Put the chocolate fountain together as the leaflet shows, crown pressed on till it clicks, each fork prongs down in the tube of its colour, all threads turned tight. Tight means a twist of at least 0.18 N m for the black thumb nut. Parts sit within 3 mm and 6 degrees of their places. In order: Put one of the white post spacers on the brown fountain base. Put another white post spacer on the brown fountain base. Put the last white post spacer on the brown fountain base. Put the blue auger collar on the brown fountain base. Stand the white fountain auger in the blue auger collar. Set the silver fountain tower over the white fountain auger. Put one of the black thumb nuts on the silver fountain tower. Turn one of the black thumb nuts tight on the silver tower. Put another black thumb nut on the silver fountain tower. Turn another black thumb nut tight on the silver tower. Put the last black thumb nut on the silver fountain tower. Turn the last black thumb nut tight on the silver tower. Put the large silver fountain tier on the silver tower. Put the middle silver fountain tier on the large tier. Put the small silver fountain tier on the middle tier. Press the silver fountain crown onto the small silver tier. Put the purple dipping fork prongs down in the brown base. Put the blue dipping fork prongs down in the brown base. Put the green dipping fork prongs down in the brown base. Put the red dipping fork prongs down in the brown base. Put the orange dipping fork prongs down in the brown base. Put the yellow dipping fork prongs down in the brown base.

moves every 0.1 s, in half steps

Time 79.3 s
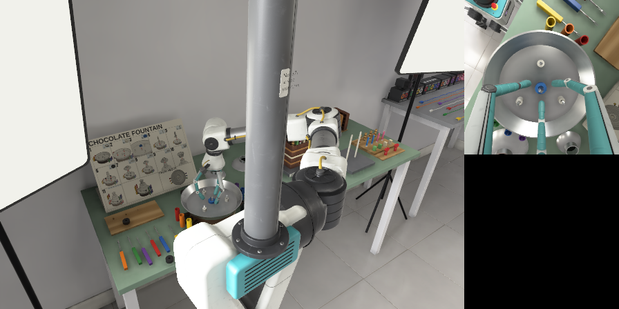C531 R482704505493600497443498582052t500467700i528516700m472516699e571609474

R539432508503462499500
R566436513504436500500i501501500e555474482
R591448517504414500500e568478475
R605462520507400499500e579486468
R610476523507394499500e578492465
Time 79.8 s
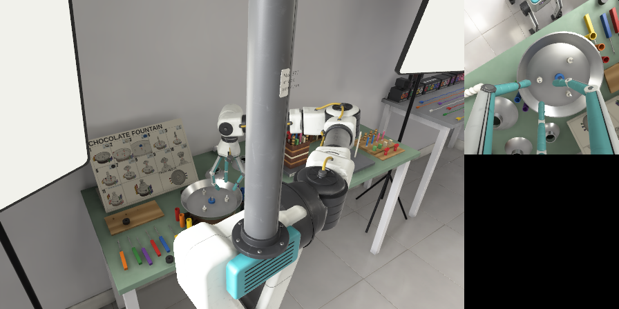C531 R497692508494600498412496547055t500466700i529517700m471517700e583604470

R612486524507390499500
R612494524505390498500
R612498524505390498500
R613504522505390498500
R613510522505390498500
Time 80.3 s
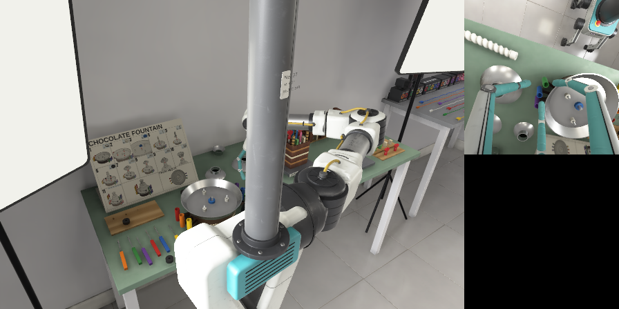C531 R524691515496600498408495460055t500466700i530517700m471517700e598605461

R613514522505390498500
R612518524505390498500
R612520524505390498500
R612524524505390498500
R612530524504390497500
